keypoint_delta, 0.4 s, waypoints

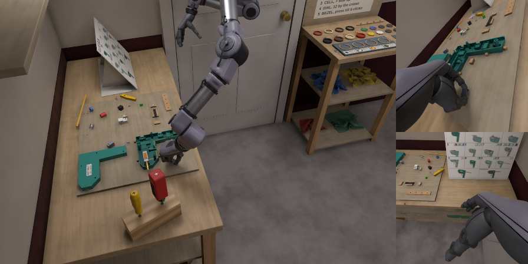R -73 796 1586, 33 82 -47, -92 39 3, 96, tips 15 -12 123, 26 105 124, 5 106 125, -16 106 122, -40 102 103. L -135 957 866, -1 100 1, 90 2 -44, 5, tips 10 -31 123, 22 -59 125, 5 -44 69, -11 -40 61, -27 -38 55. Base. Camera 1846, -2 68 73, 100 4 0

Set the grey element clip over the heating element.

L500498500495499502505499498t512467486i498532482m500500496r500499496l500500498
